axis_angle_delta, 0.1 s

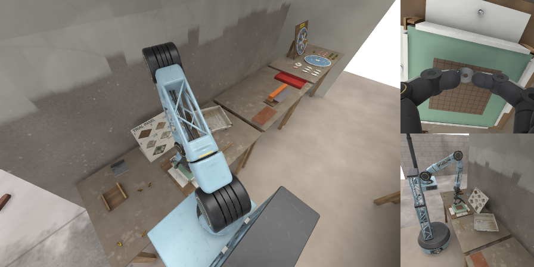R 457 -131 89, 5 1 -100, 98 20 6, 14, tips 0 -21 158, 30 105 171, 0 16 160, -30 105 171. Base. Head -43 50. Camera -3 151 1081, 47 -44 -77, -68 -73 0

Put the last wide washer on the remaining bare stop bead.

position: 0.8 5.5 -1.0; rotation: 0.82 0.16 0.56 0.2; gripper: 0.0; thumb: 0.0 0.3 -0.1; index: 0.0 0.0 0.0; middle: 0.0 -0.4 -0.2; ring: 0.0 0.0 0.0
base: 0.0 0.0 0.0
